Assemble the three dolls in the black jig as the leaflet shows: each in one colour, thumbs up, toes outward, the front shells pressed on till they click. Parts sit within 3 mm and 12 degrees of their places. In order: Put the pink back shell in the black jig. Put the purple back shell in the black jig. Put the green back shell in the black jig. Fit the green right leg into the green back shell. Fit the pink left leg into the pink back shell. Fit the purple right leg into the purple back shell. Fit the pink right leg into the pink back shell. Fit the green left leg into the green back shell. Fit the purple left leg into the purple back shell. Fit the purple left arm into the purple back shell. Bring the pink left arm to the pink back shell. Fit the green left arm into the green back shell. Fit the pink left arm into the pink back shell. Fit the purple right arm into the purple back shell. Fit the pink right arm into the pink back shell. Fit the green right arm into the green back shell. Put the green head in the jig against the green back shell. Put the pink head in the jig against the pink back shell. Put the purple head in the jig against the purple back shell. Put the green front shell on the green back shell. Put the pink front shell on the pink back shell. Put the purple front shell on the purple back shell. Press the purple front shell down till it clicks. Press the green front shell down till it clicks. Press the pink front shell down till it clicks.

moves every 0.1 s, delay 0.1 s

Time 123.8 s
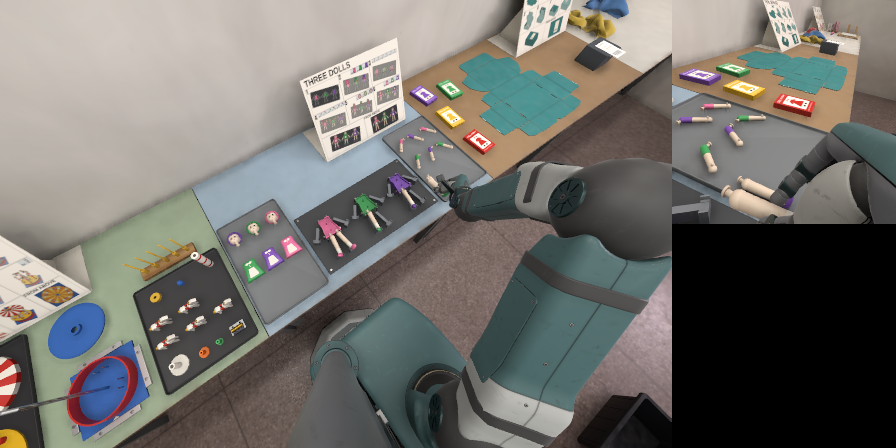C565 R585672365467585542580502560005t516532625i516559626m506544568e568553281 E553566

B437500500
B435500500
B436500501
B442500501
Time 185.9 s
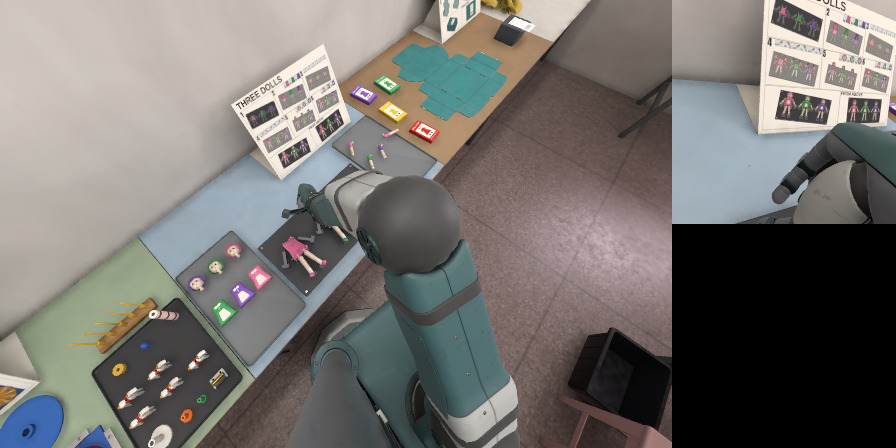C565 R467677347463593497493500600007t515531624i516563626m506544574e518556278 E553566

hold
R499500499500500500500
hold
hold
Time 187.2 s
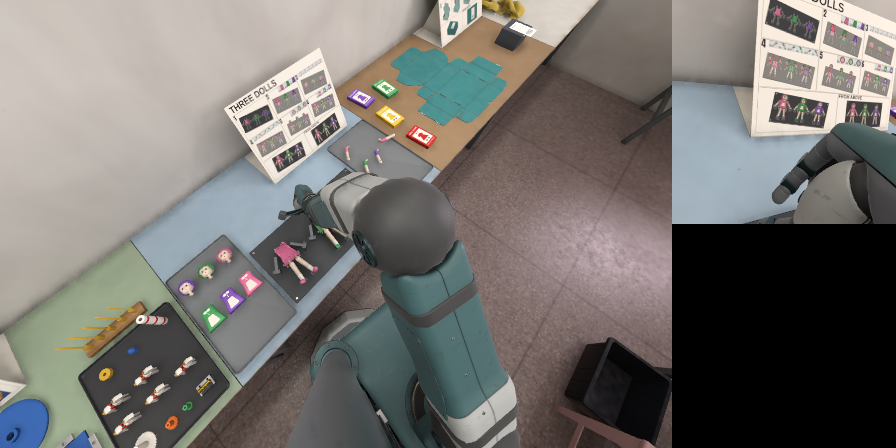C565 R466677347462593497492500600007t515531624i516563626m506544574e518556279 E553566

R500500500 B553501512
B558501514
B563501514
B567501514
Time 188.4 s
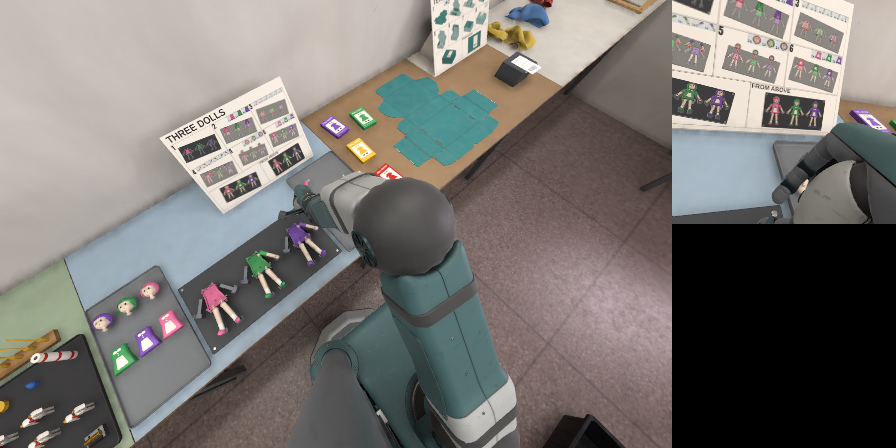C565 R466677347462593497492500600007t515531624i516563626m506544574e519556280 E553566

B576501518
B574501517
B571501516
B568501515
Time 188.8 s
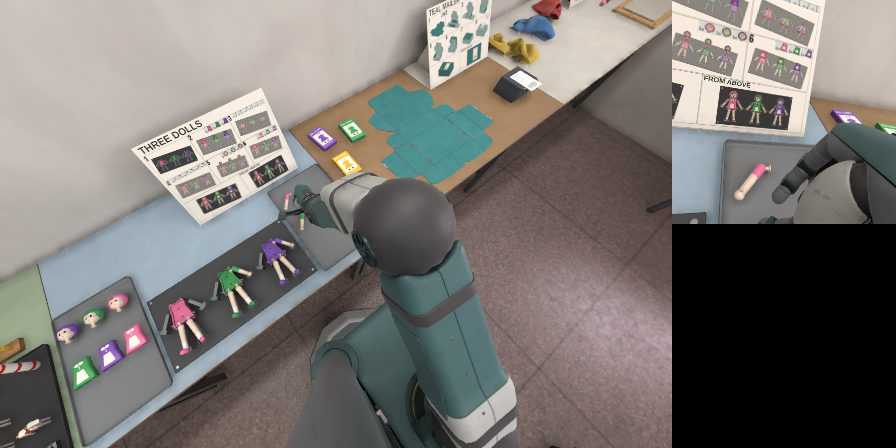C565 R466677347462593497492500600007t515531624i516563626m506544574e519556280 E553566

B564501515
B560501514
B555501512
B551501511
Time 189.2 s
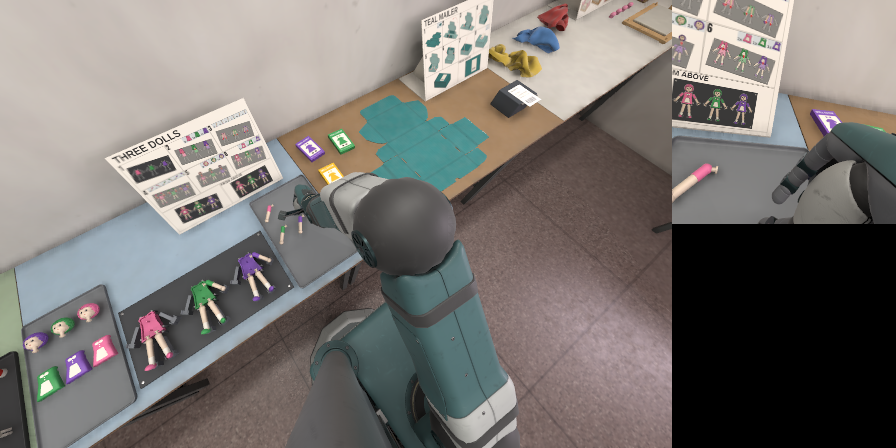C565 R466677347462593497492500600007t515531624i516563626m506544574e518556279 E553566

B545501509
B539501508
B532500506
B526500504
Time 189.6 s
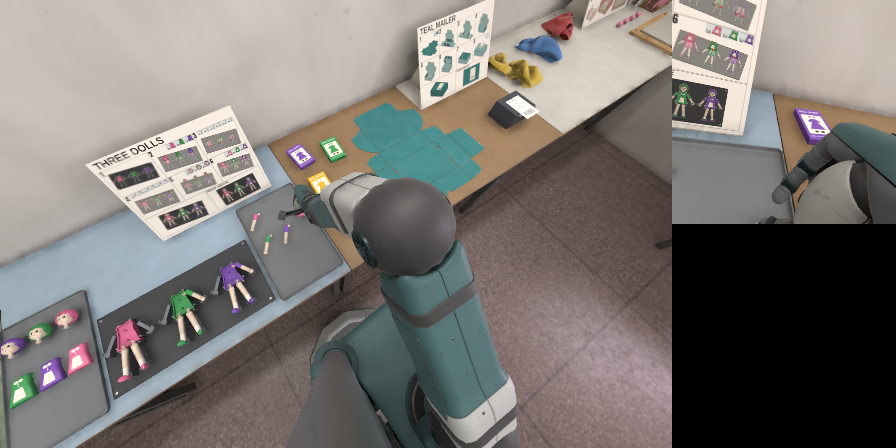C565 R466677347462593497492500600007t515531624i516563626m506544574e517556278 E553566

B519500504
B512500504
hold
hold
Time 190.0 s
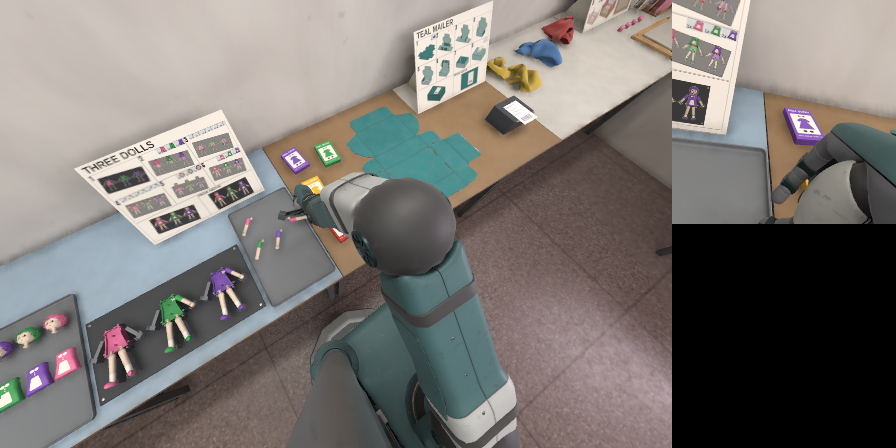C565 R466677347462593497492500600007t515531624i516563626m506544574e516556278 E553566

hold
R496504500500499500500
R492509500
R485516500500498500500
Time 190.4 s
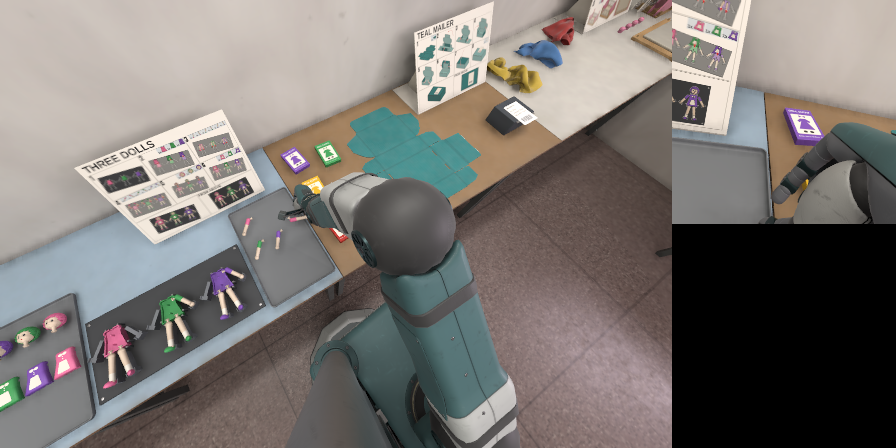C565 R465678347462593497491500600007t515531624i516563626m506544574e515558278 E553566

R481520499500497500500
R482522499500497500500
R486521500500498500500
R493518500
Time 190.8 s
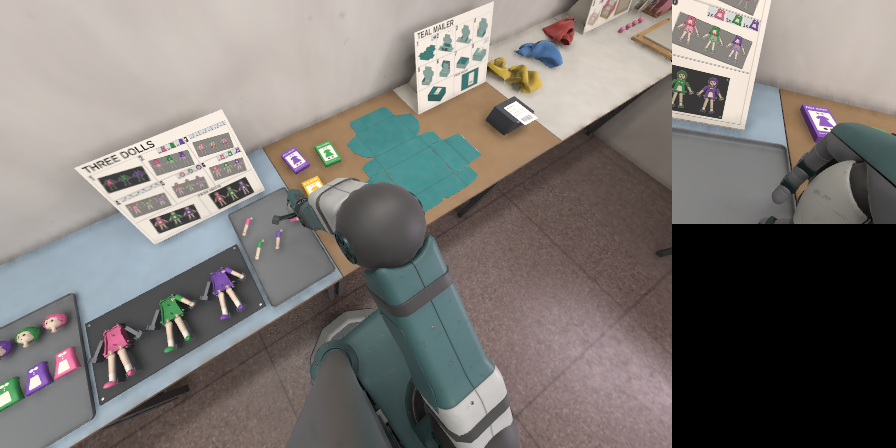C565 R458686346463593495488500599007t515531624i516563626m506544574e510565282 E553566

R498515499
R500511498
R500507497
R501503496501499500500
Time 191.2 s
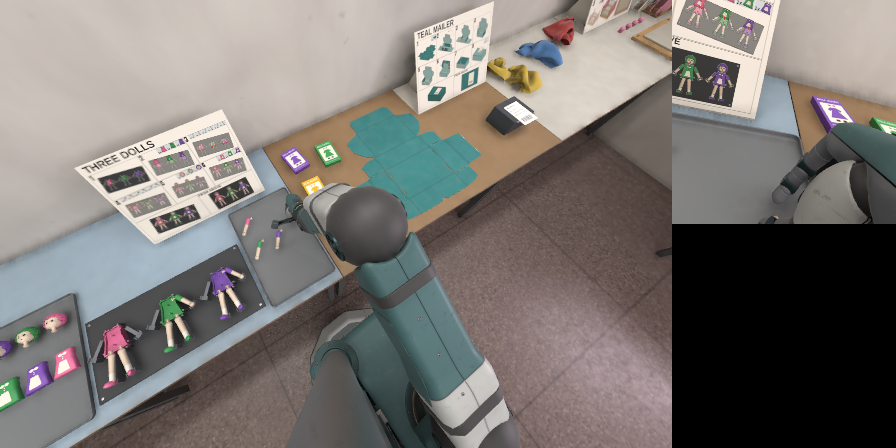C565 R457692346463593495487500599007t515531624i516563626m506544574e509569283 E553566

R501501494
R501500492
R501500491
R501500492500499500500
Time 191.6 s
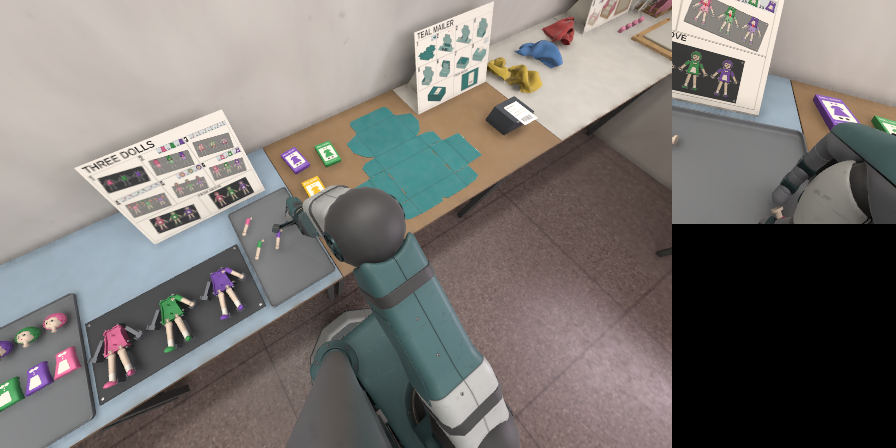C565 R457692344462593495486499599007t515531624i516563626m506544574e508568282 E553566

R501500492
R501500491
R500500491
R500499492500499500500
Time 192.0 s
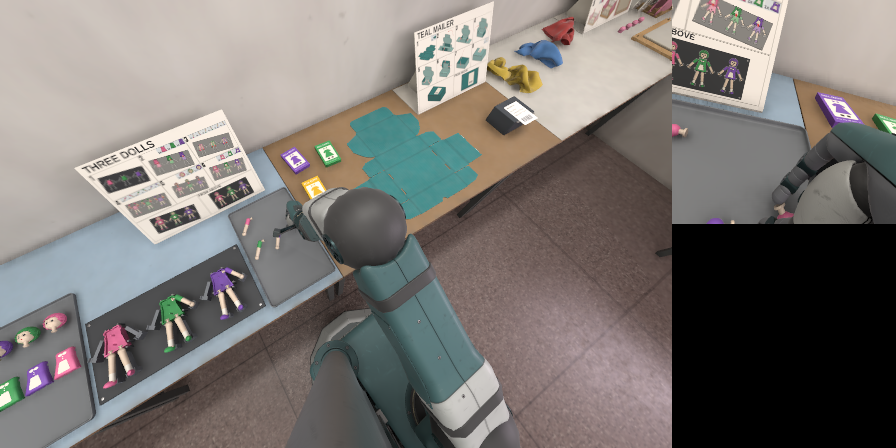C565 R458692340462593495485499599007t515531624i516563626m506544574e508567281 E553566

R501500492
R501500492
R501499492
R501496493
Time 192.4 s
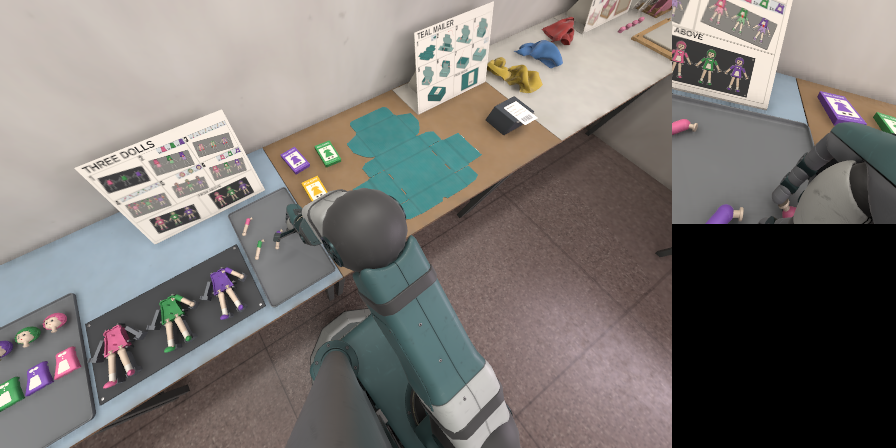C565 R458692337462593495484499599007t515531624i516563626m506544574e508566280 E553566

R503492495
R509489497
R516487500500502499500
R523487502500503499500
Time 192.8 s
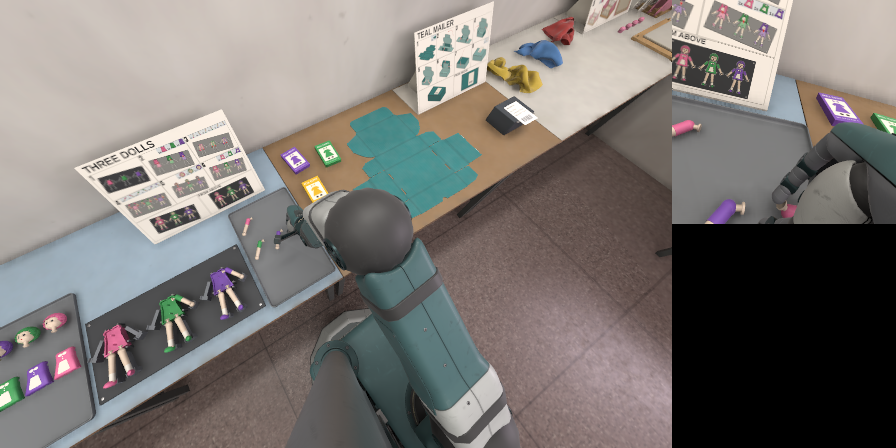C565 R460689335463593495485499599007t515531624i516563626m506544574e511561279 E553566

R529487502500504499500
R532488502500505499500
R530489501500504499500
R524491501500503499500
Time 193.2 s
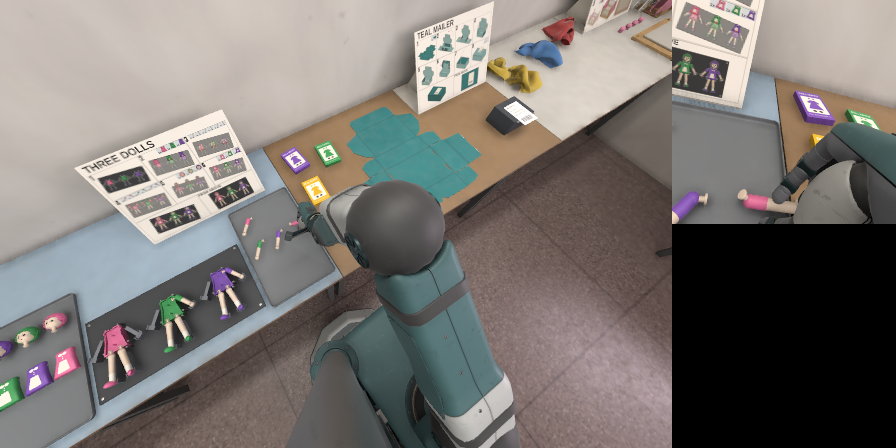C565 R472684336463593497491499600007t515531624i516563626m506544574e517556278 E553566

R517494501500502499500
R509497500
R503499500500501500500
hold
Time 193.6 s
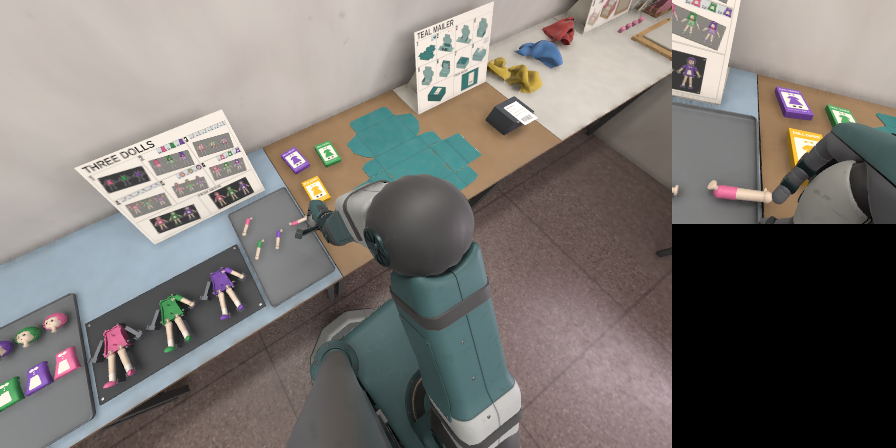C565 R477682336464593498493499600007t515531624i516563626m506544574e519554277 E553566

hold
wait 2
R501499501
hold
hold
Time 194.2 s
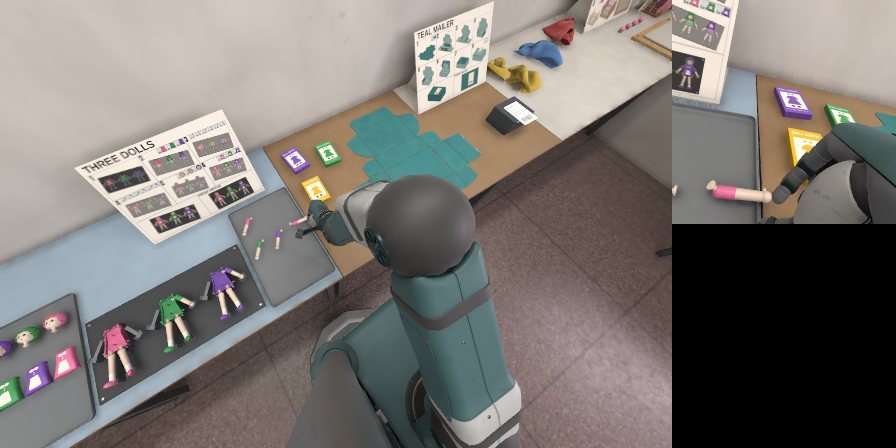C565 R478681337464593498494499600007t515531624i516563626m506544574e520554277 E553566

hold
R495501501501497498500t500497500i500503500
R488503503501493496500
R479505505501489493500
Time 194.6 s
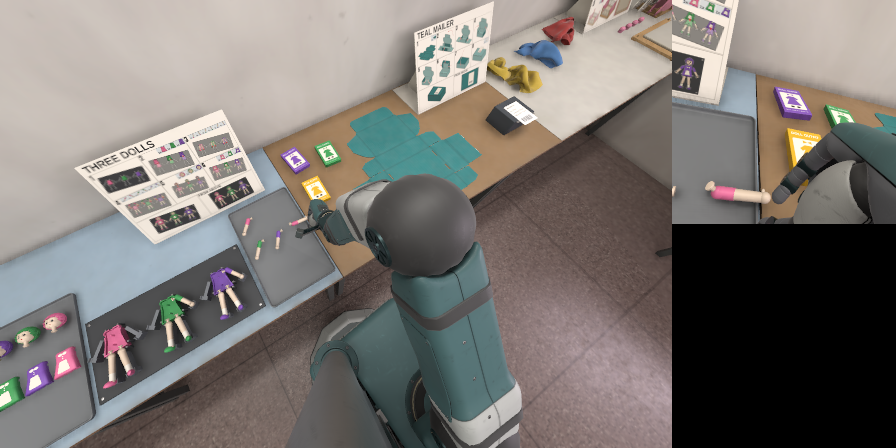C565 R477682337466594498491499600009t515530624i516564626m506544574e518555277 E553566

R472506506502486491500
R469507506502483490500
R468507505502483490500
R472509504502485492500
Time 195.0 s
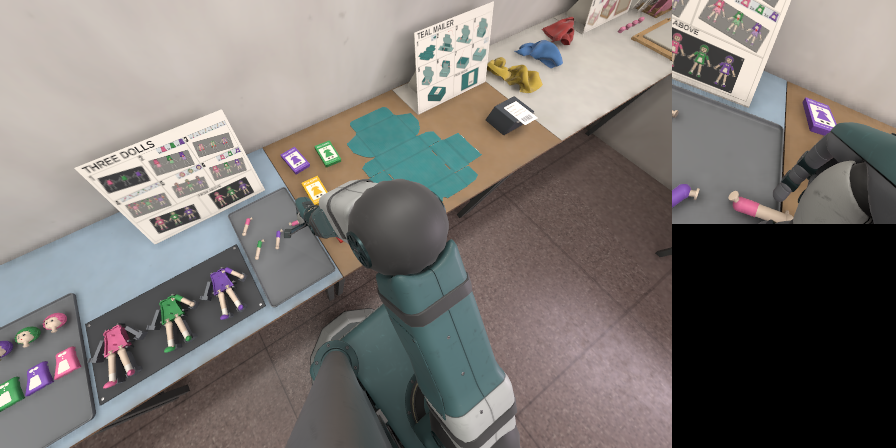C565 R466685339479598495470499596012t515528624i516565626m506544574e513559278 E553566

R477511502502488494500
R486512501501493497500
R494513500
R499512499500499500500
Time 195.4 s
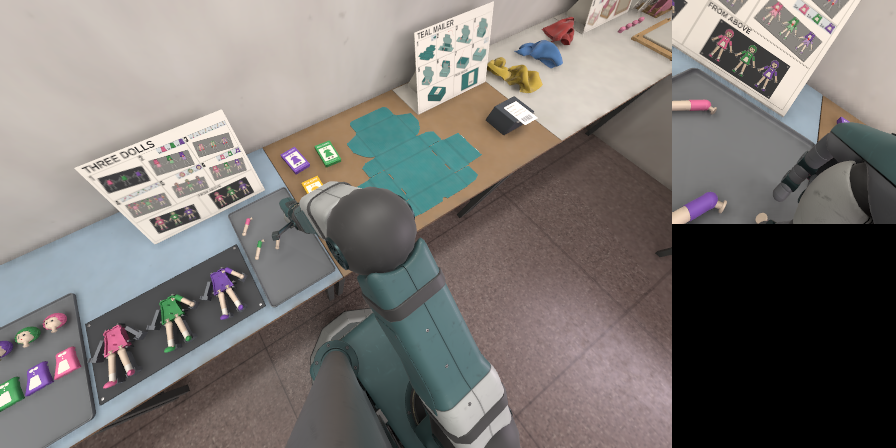C565 R459689340488599494457500590012t515528624i516565626m506544574e509564280 E553566

R501510498
R501505496
R502502495
R503500494
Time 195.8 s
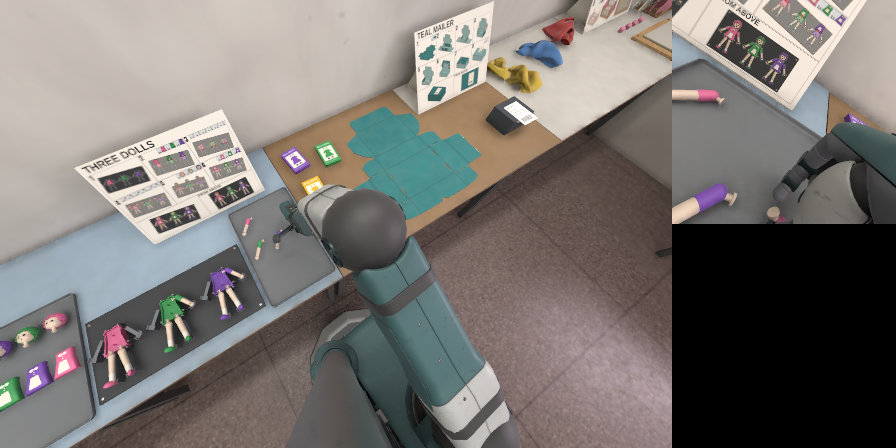C565 R459693339488599494457500590012t515528624i516565626m506544574e508566280 E553566

R503500493
R503500493
R503500493
R503500493
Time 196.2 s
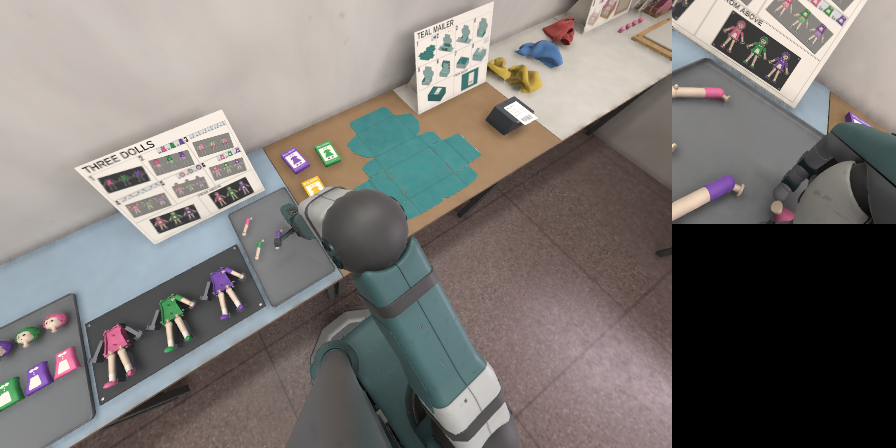C565 R460693337488599494457500590012t515528624i516565626m506544574e508565280 E553566

R502500493500499500500
R503500493
R503499493
R502497494
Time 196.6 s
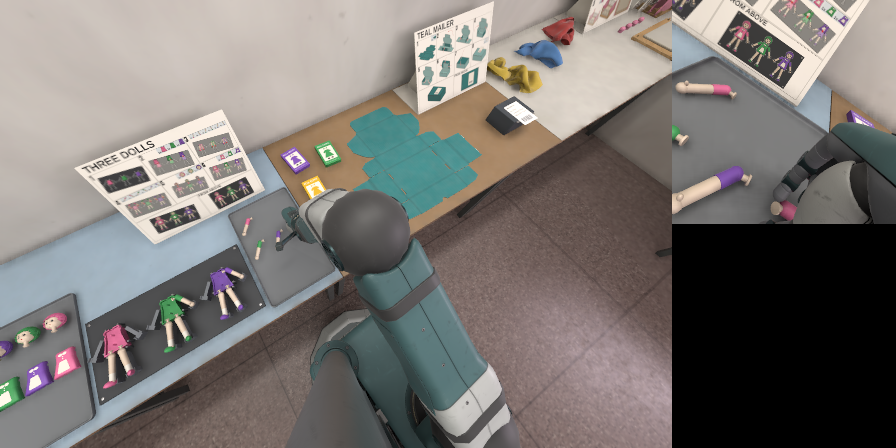C565 R461693334488599494456500590012t515528624i516565626m506544574e508563279 E553566

R502495495
R502491500
R501487507500501500500
R502485517500502500500
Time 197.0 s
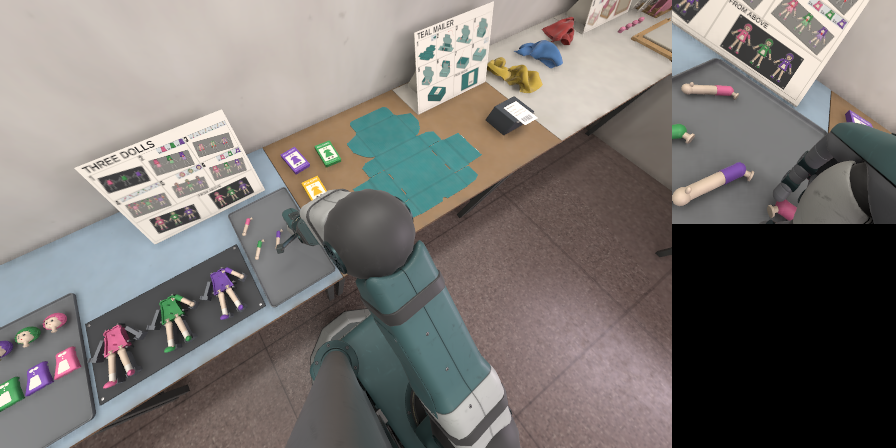C565 R462690333488599494456500590012t515528624i516565626m506544574e509561278 E553566

R503485526500503500500
R504486531500504500500
R504487531500504500500
R505490526500503500500
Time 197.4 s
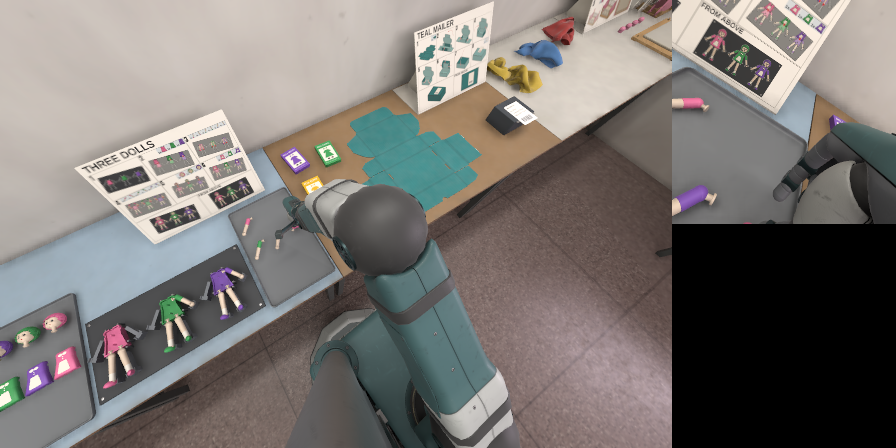C565 R463684344487599495461500592012t515528624i516565626m506544574e512561279 E553566

R504493518501502500500
R503496510
R502498503500501500500
hold
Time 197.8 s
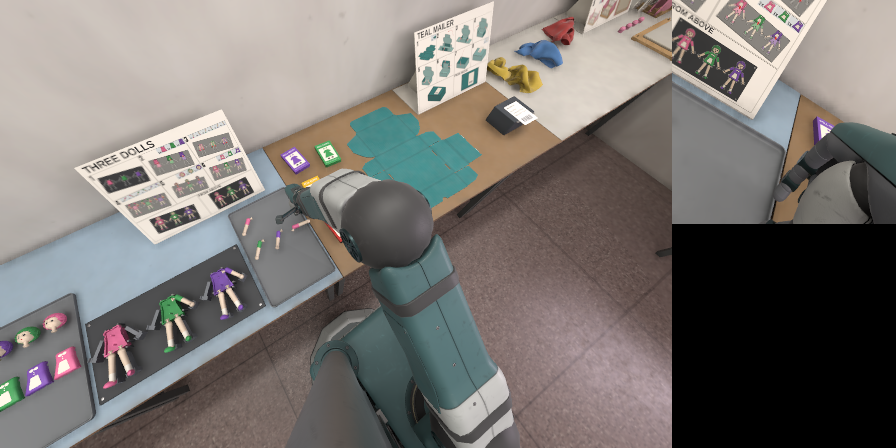C565 R464682350487599495463500593012t515528624i516565626m506544574e514561281 E553566

R500500500
R501501499
R504502494
R508503488501501501500
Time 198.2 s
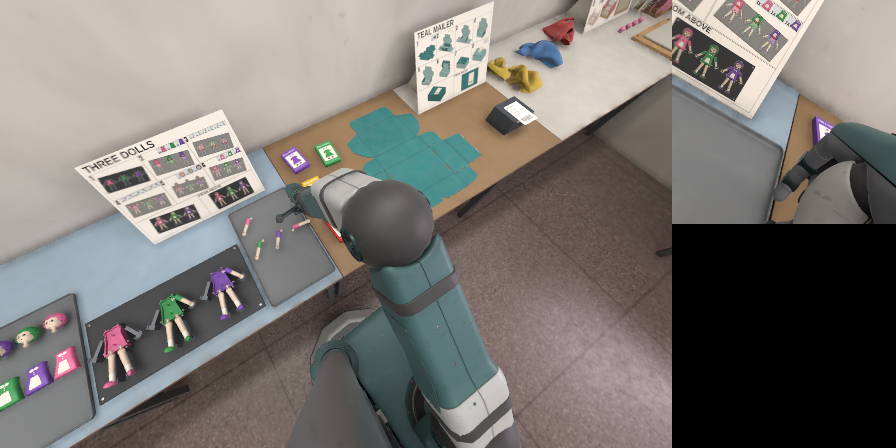C565 R464682350487599495463500593012t515528624i516565626m506544574e514561280 E553566

R512506481
R513510478501501501500
R510515483500501501500
R505519491
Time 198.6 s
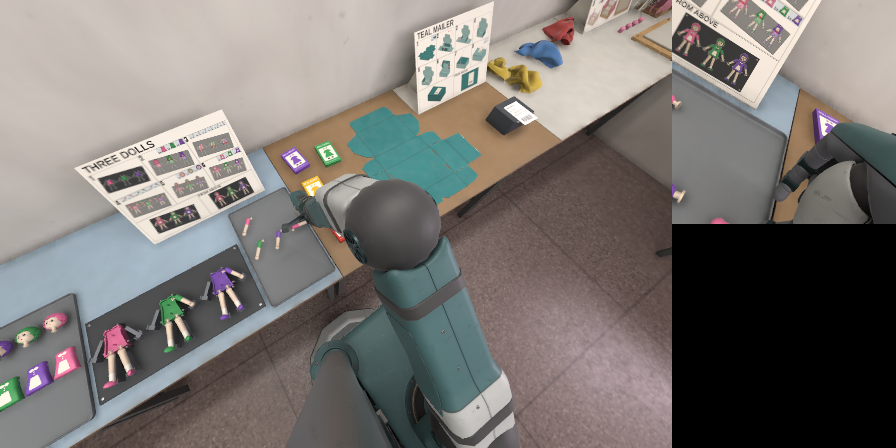C565 R469685343486599496464498593012t515528624i516565626m506544574e514560280 E553566

R502520497
R501517500
R500512500
R500507500
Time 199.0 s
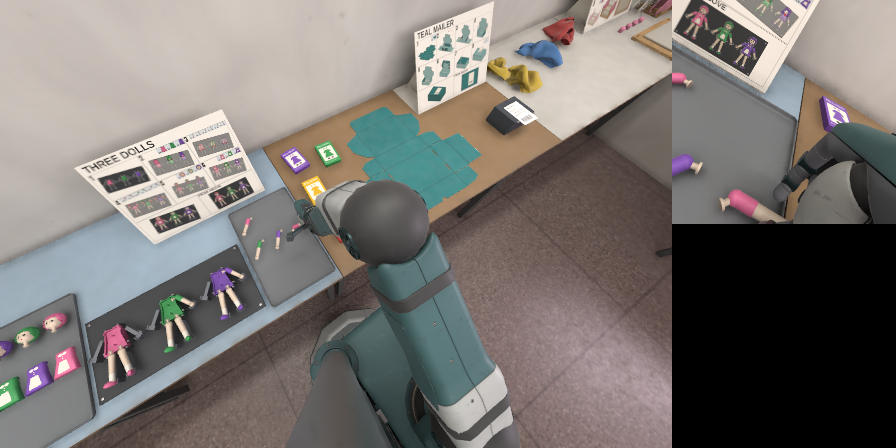C565 R470692341485599496465499594012t515528624i516565626m506544574e513564282 E553566

R500503500
hold
hold
Rt500506500i500494500
hold
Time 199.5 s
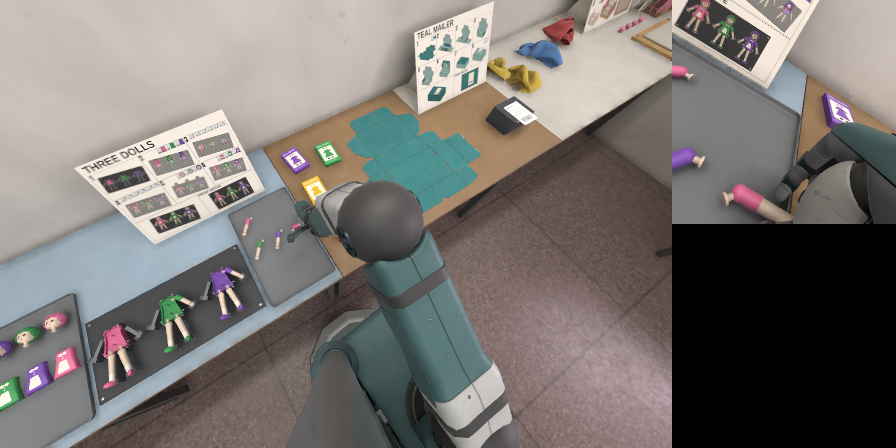C565 R470694341485599496465499594012t515528624i516565626m506544574e512565283 E553566

Ri500494500
Rt500504500i501493500
Rt500501500i500497499
Rt500505498i501493497m500499498
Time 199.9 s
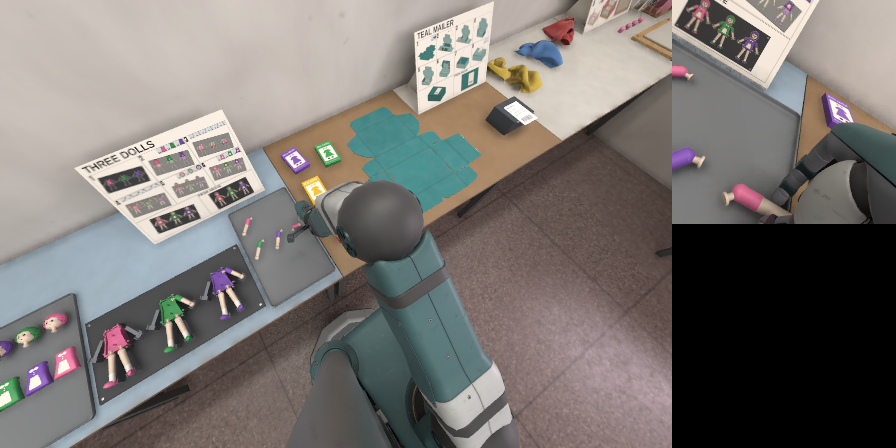C565 R470694341485599496465498594004t515533625i516559627m506544574e512565283 E553566

Rt501507498m500500497
Rt501509498i501493498m500500497
Rm500500497
R500497500m500500497
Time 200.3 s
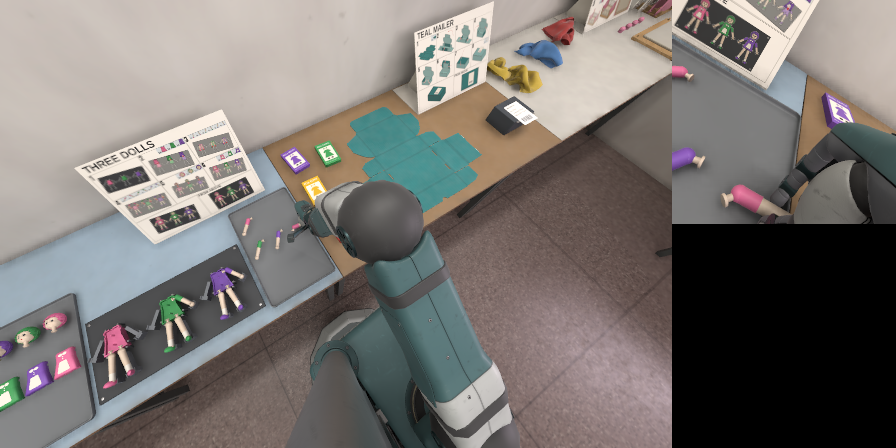C565 R470694341485599496465499594003t515534624i516559626m506544571e512565283 E553566

R500492500t500507498i501492498m500500497
R500483499
R501474500500501501500m500500497
R505470502500503502500
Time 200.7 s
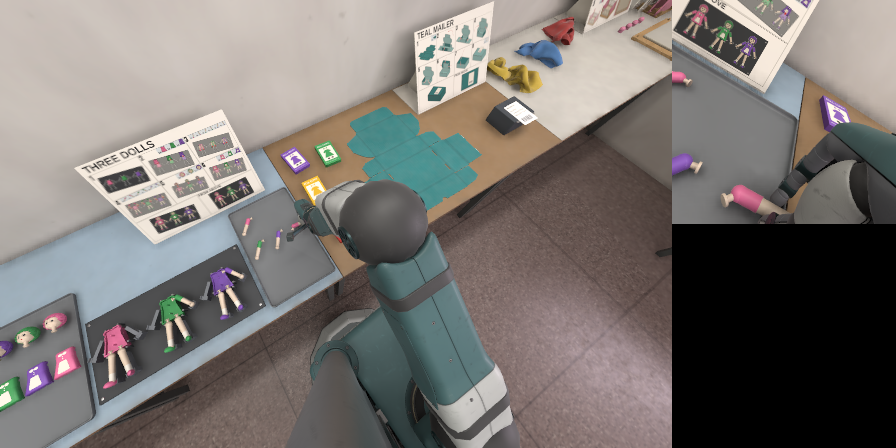C565 R470689341485599496465498594003t515534625i516558626m507544568e514560280 E553566

R509470505499507503500
R515475508498511506500t501507498m500500498
R519480510498514508500
R521484511498515508500
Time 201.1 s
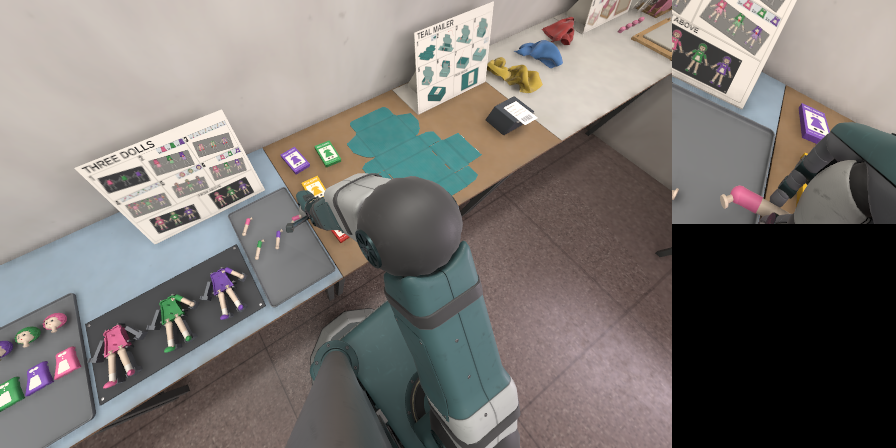C565 R474678344478598497476498597003t515533625i516558626m507544565e520553277 E553566

R520485511498515508500
R516489509498512507500
R512492506499508505500
R507496503499504502500
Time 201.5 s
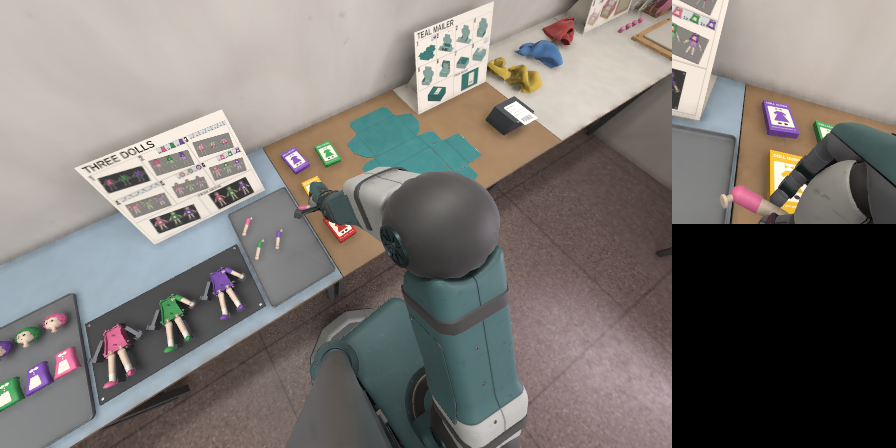C565 R480673348467595499495499600003t515533625i516558626m507544565e524551276 E553566

hold
hold
hold
hold
B496500499
